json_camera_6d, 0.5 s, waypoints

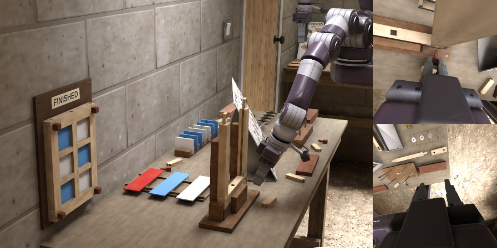R 509 -371 2559, 0 96 27, 38 -25 89, 48. L 217 166 1752, -38 83 40, 37 -26 89, 15. Base. Camera 710, 1 -96 -27
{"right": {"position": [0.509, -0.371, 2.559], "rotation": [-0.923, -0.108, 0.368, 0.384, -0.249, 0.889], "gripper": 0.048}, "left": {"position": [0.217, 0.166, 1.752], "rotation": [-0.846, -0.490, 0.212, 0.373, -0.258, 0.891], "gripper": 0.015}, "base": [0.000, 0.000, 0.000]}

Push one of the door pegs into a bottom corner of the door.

{"right": {"position": [0.510, -0.371, 2.560], "rotation": [-0.927, -0.114, 0.358, 0.376, -0.256, 0.891], "gripper": 0.048}, "left": {"position": [0.200, 0.164, 1.758], "rotation": [-0.838, -0.501, 0.215, 0.377, -0.246, 0.893], "gripper": 0.000}, "base": [0.000, 0.000, 0.000]}
